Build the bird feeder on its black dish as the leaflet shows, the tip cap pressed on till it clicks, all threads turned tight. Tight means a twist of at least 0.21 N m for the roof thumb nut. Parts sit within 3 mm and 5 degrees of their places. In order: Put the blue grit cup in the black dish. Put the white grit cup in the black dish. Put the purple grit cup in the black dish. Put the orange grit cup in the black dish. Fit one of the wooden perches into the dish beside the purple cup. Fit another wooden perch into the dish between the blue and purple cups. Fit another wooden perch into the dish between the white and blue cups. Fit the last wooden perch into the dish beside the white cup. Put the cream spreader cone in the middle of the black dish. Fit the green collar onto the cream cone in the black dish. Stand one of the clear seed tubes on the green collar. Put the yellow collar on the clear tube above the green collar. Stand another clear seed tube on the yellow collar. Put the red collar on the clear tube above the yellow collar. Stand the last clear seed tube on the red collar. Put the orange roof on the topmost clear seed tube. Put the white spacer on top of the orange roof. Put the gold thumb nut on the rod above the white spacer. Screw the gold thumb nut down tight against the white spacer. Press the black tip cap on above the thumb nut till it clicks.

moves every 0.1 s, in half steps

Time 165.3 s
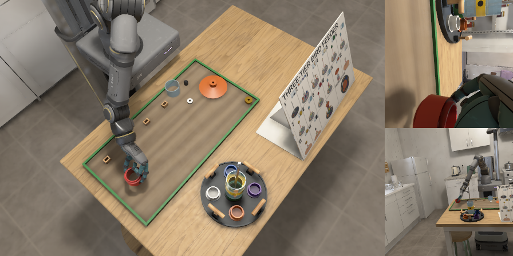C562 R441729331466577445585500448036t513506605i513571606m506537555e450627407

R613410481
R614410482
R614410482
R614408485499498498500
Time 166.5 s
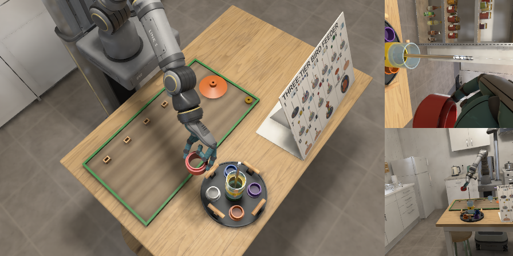C562 R494684325467577445586500449036t513506605i513571606m506537554e451615425

R611406492
R616418488
R624438483
R607462482
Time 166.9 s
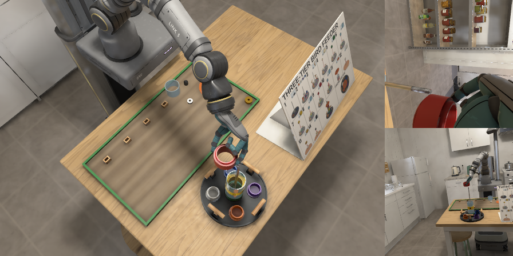C562 R513672323467577445586500449036t513506605i513571606m506537554e456620422

R571480487
hold
hold
hold
hold
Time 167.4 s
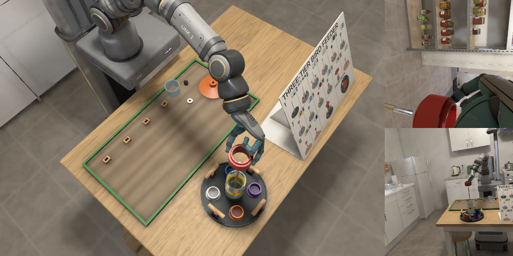C562 R519670322467577445586500449036t513506605i513571606m506537554e461625419

R499526498
R499556498500498500500
R499586498
R499600498
